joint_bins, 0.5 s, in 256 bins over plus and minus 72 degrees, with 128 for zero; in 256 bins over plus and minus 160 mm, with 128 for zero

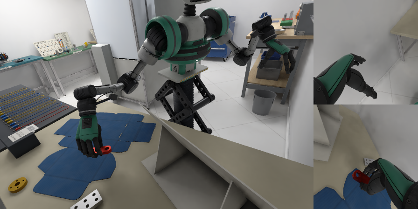R joints -29 24 75 105 56 -78 -21, 167 -671 894, -1 0 -100, 86 -52 -1, 26, tips 15 25 124, 21 66 126, 4 66 125, -13 66 122, -28 61 109. L joints 31 33 -20 136 27 -110 39, 424 164 1016, 0 0 -100, -100 0 0, 96, tips 15 12 123, 21 -106 124, 4 -106 125, -12 -107 122, -28 -104 102. Torso joints 282. Base. Camera 681 -739 1333, -70 49 -51, 62 77 -11

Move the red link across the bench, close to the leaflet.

128 128 128 127 128 128 128 30 128 128 128 128 128 128 128 128 128 128 128 128 128 128 128 129 128 127 128 128 128 128 255 128 128 128 128 128 128 128 128 128 128 128 128 128 128 128 128 87 207 123
